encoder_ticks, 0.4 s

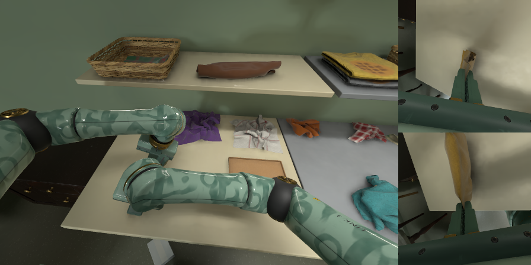R joints 55 -10 -82 102 71 -106 135, 290 200 955, 17 42 -89, 1 -91 -42, 3. L joints 81 33 -92 107 121 -138 -53, 424 201 953, 0 41 -91, 0 -91 -41, 3. Torso joints 370. Base. Head 6 46. Camera 135 8 1408, 69 7 -72, 10 -99 0
2677,1939,1119,3213,2860,836,3584,3,2965,2422,1006,3269,3424,482,1445,3,370,0,0,2048,2114,2570

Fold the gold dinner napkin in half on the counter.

2668,1967,1117,3240,2851,845,3581,5,2965,2396,996,3253,3423,484,1456,3,370,0,0,2048,2114,2570
